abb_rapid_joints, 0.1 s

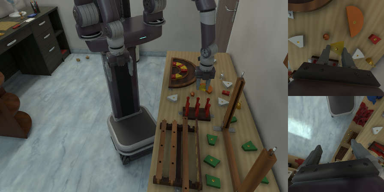R joints -13 8 35 119 0 17 13, 326 -128 232, 0 0 -100, 0 100 0, 94. L joints 16 50 28 88 1 14 -48, 432 296 80, 1 0 -100, 51 86 0, 38. Torso joints 793. Base. Camera 1077 -322 745, -71 29 -65, 41 91 -4
T_ROB_R: MoveAbsJ [-12.9,8.3,35.4,119.1,-0.1,17.3,13.0], vmax, fine, tool0;
T_ROB_R: g_MoveTo 94.0;
T_ROB_L: MoveAbsJ [16.3,49.8,28.2,87.9,1.1,13.6,-47.8], vmax, fine, tool0;
T_ROB_L: g_MoveTo 38.4;
Set_torso [793.3];
Set_base [0.0,0.0,0.0];

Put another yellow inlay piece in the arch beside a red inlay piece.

T_ROB_L: MoveAbsJ [19.9,44.5,33.1,96.2,-1.1,6.3,-54.4], vmax, fine, tool0;
T_ROB_L: g_MoveTo 33.4;
Set_base [0.1,0.0,0.0];
